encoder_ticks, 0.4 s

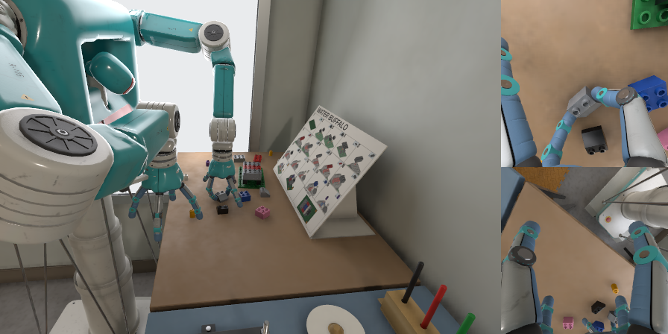R joints 49 54 -74 135 59 -87 -1, 273 -201 111, 0 1 -100, 0 100 1, 126, tips 0 -73 123, 72 0 123, 0 72 123, -72 0 123. L joints 91 12 -125 85 95 -38 -54, 385 48 16, 0 -1 -100, 80 61 -1, 29, tips 0 21 123, 96 0 108, 0 -22 123, -96 0 108. Torso joints 523. Base. Camera 410 -724 478, 7 90 -42, 100 -5 6
2602,2666,1211,3581,2722,1061,2036,126,0,-73,123,72,0,123,0,72,123,-72,0,123,3088,2184,629,3017,3132,1616,1428,29,0,21,123,96,0,108,0,-22,123,-96,0,108,523,0,0,2048

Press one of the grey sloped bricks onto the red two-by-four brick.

2600,2664,1208,3578,2717,1063,2035,126,0,-73,123,72,0,123,0,72,123,-72,0,123,3117,2195,627,3043,3151,1620,1416,10,0,-9,102,89,0,114,0,19,90,-89,0,114,526,0,0,2048
